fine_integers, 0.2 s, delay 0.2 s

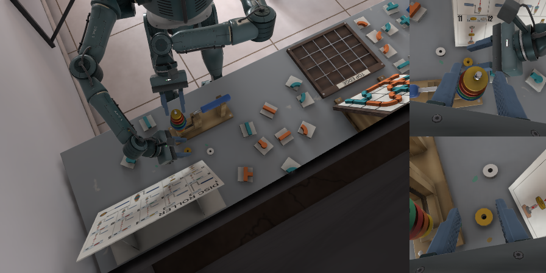R 592 -101 55, -7 70 -71, 100 9 -1, 48. L 506 -104 199, 70 -3 -71, -3 -100 1, 43. Base. Camera 897 -70 981, -34 5 -94, 21 98 -2
59152,-10096,5461,-16709,-18219,-6825,4753,50613,-10373,19863,28866,-362,11833,4279,0,0,0

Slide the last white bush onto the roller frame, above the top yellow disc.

59171,-10088,5485,-16711,-18221,-6826,4753,54761,-8408,22254,28056,-3546,11008,4279,-9,-10,0
